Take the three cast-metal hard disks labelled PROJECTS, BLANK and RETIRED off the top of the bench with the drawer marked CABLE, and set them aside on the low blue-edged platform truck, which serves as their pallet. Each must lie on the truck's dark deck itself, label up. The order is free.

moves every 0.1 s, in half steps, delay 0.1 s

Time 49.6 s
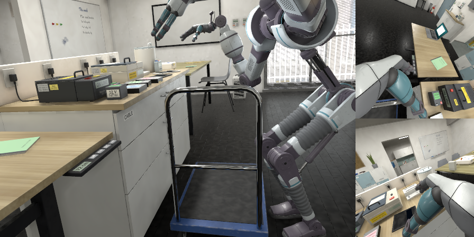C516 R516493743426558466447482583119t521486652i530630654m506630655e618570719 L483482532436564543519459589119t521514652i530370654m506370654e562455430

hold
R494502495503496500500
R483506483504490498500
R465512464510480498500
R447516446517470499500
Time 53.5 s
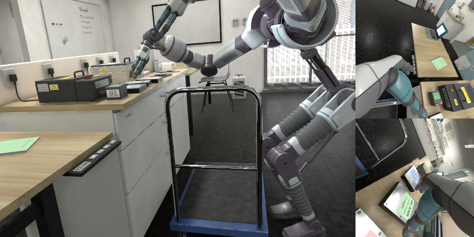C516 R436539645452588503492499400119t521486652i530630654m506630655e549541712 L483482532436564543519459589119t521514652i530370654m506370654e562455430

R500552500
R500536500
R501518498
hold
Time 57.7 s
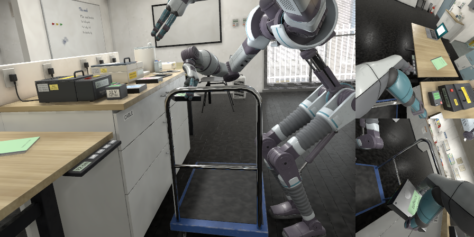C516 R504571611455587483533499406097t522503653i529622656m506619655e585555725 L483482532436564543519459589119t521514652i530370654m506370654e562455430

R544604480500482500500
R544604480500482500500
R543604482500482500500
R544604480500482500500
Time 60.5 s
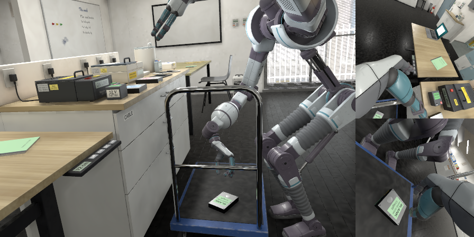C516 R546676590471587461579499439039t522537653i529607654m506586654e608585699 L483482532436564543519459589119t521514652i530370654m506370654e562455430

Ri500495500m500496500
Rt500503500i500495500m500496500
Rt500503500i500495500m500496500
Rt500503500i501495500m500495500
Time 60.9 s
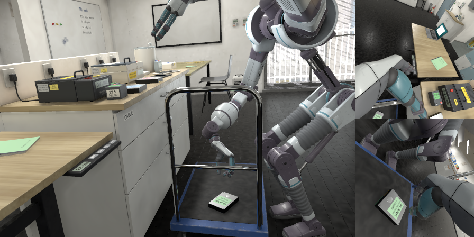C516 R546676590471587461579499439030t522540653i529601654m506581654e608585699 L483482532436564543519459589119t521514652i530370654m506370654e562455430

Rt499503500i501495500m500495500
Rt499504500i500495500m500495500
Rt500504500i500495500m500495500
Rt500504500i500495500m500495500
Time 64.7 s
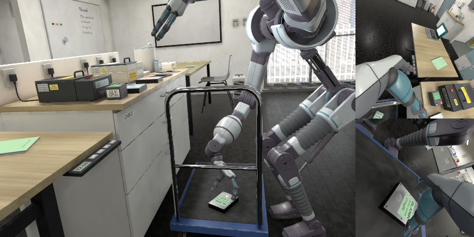C516 R545703579469589465573499432119t521487652i530624655m506629655e607596680 L483482532436564543519459589119t521514652i530370654m506370654e562455430

R501546498
R500534500
R499518502
hold
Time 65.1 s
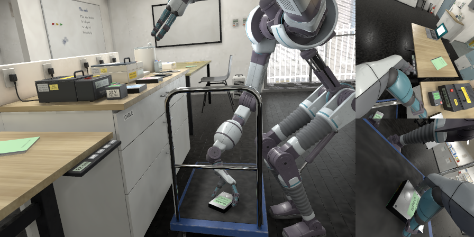C516 R545712579469588465574499432119t521487652i530624655m505629655e606598674 L483482532436564543519459589119t521514652i530370654m506370654e562455430

Ri500505498
Ri500506498
Rt500505501i500505498m500499500
Rt500508501i500504499m500495500
Rt500510501i500503499m500492500
Rt500510500i500503499m500490500
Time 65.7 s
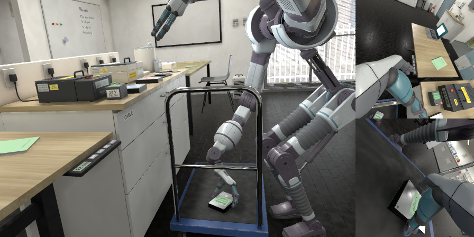C516 R545713579469589465573499432113t521492653i530625655m506627655e606598674 L483482532436564543519459589119t521514652i530370654m506370654e562455430

Rt500499500m500490500
Rt500500501i500501500m500501500
Rt500513502i500493502m500499500
Rt501529501i500484503m500494500
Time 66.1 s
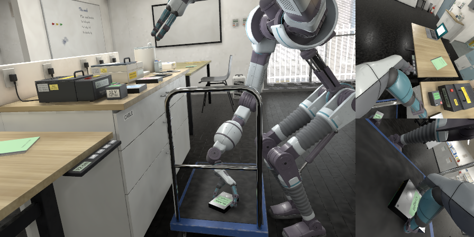C516 R545713579469589465573499432106t521495653i530626655m506618655e606598674 L483482532436564543519459589119t521514652i530370654m506370654e562455430

Rt501536499i499478504m500489500
Rm500488500
Rt501533499i499480503m500487500
Ri500480503
hold
R500498500
R500486500
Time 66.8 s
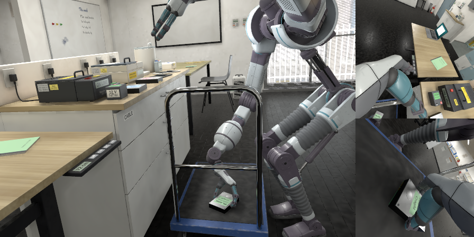C516 R545713579469589465573499432097t521501654i530620656m505618655e606598674 L483482532436564543519459589119t521514652i530370654m506370654e562455430

R500474506
R504468520500498500500
R510472538
R512496537499496502500
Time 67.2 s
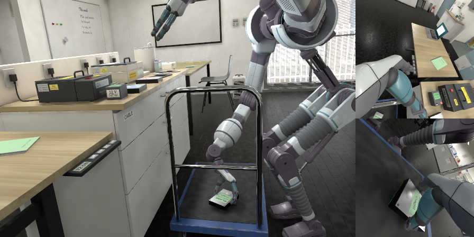C516 R546709582470589465574499433097t522501654i530620656m506618655e607597677 L483482532436564543519459589119t521514652i530370654m506370654e562455430

R509520529
R507530514
R503524505
R502512501
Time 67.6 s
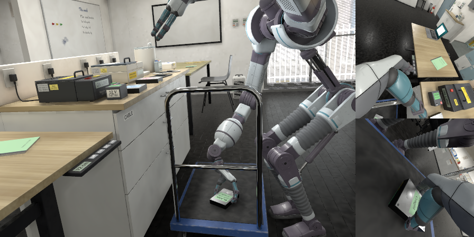C516 R547712587470588464575499434097t522501654i530620656m506618655e609596680 L483482532436564543519459589119t521514652i530370654m506370654e562455430

hold
hold
R502502501
R500506500t501526500i500487502m500491500
R500504500t500509501i500496501m500497500
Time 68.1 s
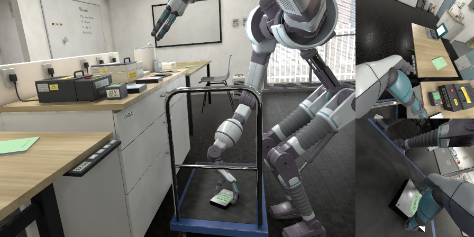C516 R547713587470588464575499434098t521501654i529620656m505618655e608596679 L483482532436564543519459589119t521514652i530370654m506370654e562455430

R500502500t501500500i500501500m500501500
Rt501500500
R502498501t501500500i500499500m500501500
R502482501i500499500m500501500
R500464500t500498501i500501500m500503500
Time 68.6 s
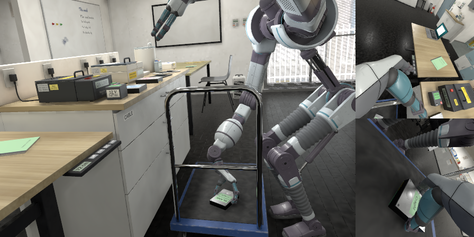C516 R547713587470588464575499434102t522498654i529623655m505620655e608596679 L483482532436564543519459589119t521514652i530370654m506370654e562455430

R496438502t500493500i500504499m500508500
R492418506t500490498i500504499m500509500
R480402517t500492498i500504499
R466394524
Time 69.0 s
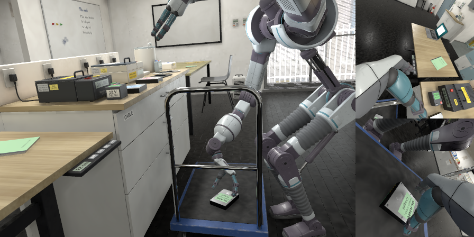C516 R547699588469588465575499434116t522490653i529625655m505628655e610593686 L483482532436564543519459589119t521514652i530370654m506370654e562455430

R453394533
R445398539t500499500i501503499
R442402542
R443402544
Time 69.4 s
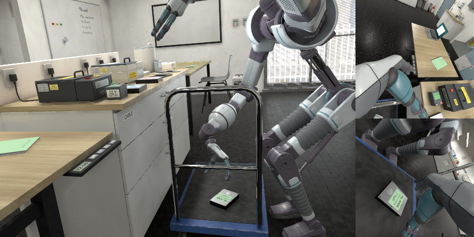C516 R538678595469588465575499434119t521487652i530628654m505630655e607587697 L483482532436564543519459589119t521514652i530370654m506370654e562455430

R443402544i500502499
R443402544
R442400542
R445398542500502500500
